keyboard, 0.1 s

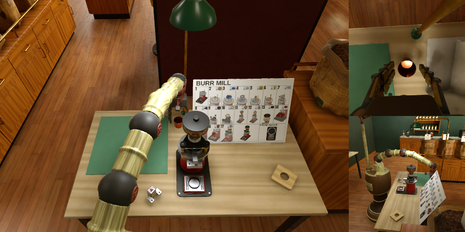R 11 1022 893, 1 100 -1, 100 -1 0, 76. Base. Camera 1084, -1 75 67, 100 1 0

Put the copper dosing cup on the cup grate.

> a1 f2
